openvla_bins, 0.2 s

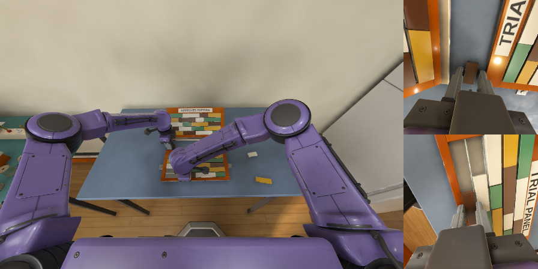R -71 195 656, 0 50 87, -1 -87 50, 22. L -182 58 773, 0 62 78, -3 78 -62, 31. Base. Head 0 52. Camera 666, 0 -62 -78

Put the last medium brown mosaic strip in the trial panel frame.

129 128 128 128 128 128 38 128 129 129 128 128 128 84 128 128 128 128 128
